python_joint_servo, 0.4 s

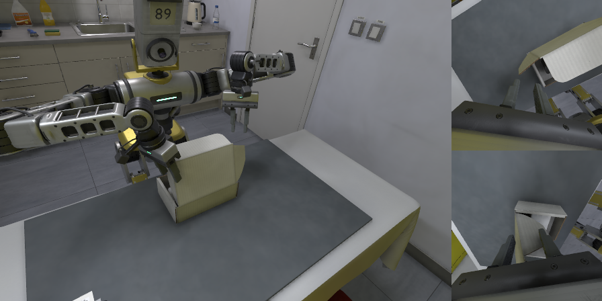R joints 105 47 -87 114 -71 83 -40, 390 -111 935, 5 28 -96, -94 -31 -14, 49. L joints 122 52 -88 125 110 -92 34, 351 153 994, 24 -10 -97, -65 -76 -9, 30. Torso joints 274. Base. Camera 890 -298 1412, -64 48 -59, 55 83 8
right.servo_j([1.838, 0.822, -1.513, 1.996, -1.243, 1.441, -0.702])
right.gripper.move(0.049)
left.servo_j([2.123, 0.901, -1.529, 2.181, 1.918, -1.598, 0.599])
left.gripper.move(0.030)
torso.move(0.274)
base.move(0.000, 0.000, 0.000)

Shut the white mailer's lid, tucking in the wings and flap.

right.servo_j([1.840, 0.812, -1.511, 1.973, -1.242, 1.447, -0.711])
left.servo_j([2.118, 0.886, -1.533, 2.164, 1.915, -1.605, 0.597])
